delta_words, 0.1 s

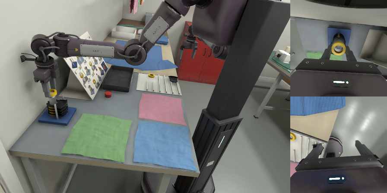R 377 458 1311, 0 100 0, 91 0 42, 110. L -363 464 672, 0 100 0, 4 0 100, 44. Base. Camera 606, 7 55 84, 99 -12 0

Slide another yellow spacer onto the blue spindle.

R right 0 tipaway 0 L down 1 away 1 tipaway 0 close 10 B500500500
